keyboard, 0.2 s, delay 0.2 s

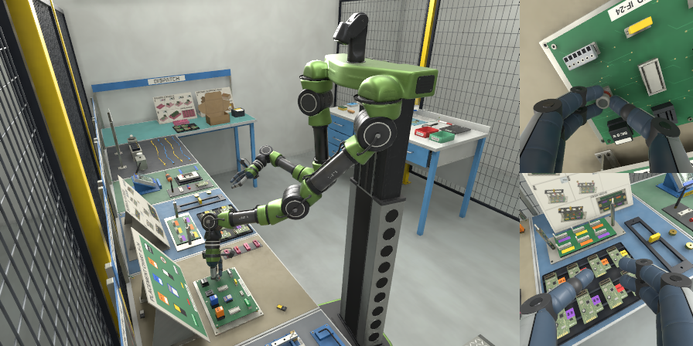R -173 793 1536, -82 57 -5, -5 0 100, 30, tips 0 -24 145, 12 23 146, -12 23 146. L -222 959 1038, 2 100 7, -6 7 -100, 5, tips 0 11 144, 12 -12 146, -12 -11 146. Base. Camera 1866, -2 43 90, 100 5 0

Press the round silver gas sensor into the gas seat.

L> z8 thumb 0 3 0 index 0 -3 0 middle 0 -3 0
